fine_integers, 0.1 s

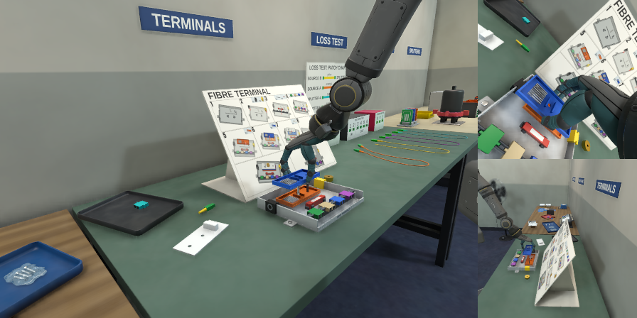R 387 -315 78, 1 0 -100, 80 -61 1, 46, tips 13 11 104, 20 70 106, 6 70 106. Base. Camera 410 302 292, 18 -95 -27, -98 -17 -5
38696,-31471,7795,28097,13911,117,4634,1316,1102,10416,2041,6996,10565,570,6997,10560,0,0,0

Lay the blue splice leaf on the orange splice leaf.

38212,-34772,6169,28148,13693,152,3174,1399,2767,10139,1976,6154,10522,541,6049,10412,-14,2,0
